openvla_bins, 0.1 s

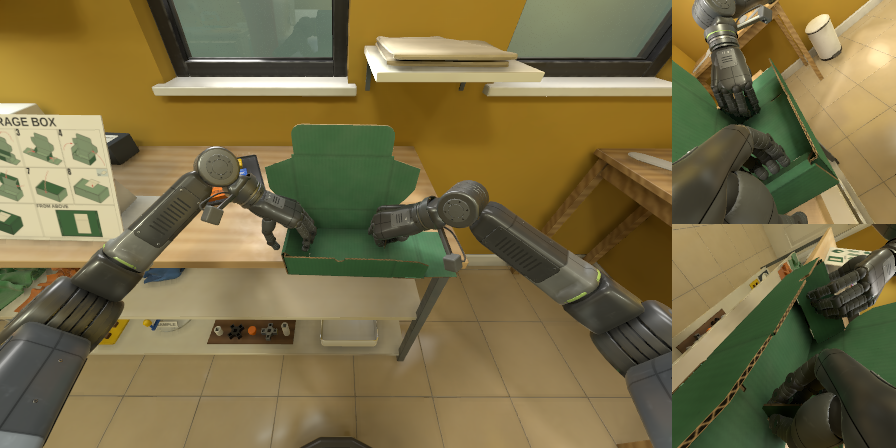R 118 40 617, 0 33 95, -100 -2 0, 0, tips 15 37 124, 25 49 125, 4 49 124, -12 48 121, -27 48 108. L -104 48 568, 4 72 69, -100 2 3, 50, tips 15 -14 124, 21 -80 126, 4 -80 125, -12 -80 122, -27 -82 109. Base. Head 0 35. Camera 1277, 0 -72 -69

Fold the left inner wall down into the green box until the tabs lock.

128 128 128 128 128 128 0 128 130 127 128 127 128 128 127 127 128 128 128 128 128 128 128 126 131 128 129 129 120 128 126 128 127 128 128 128 127 129 128 130 128 128 130 128 128 128 128 128 128
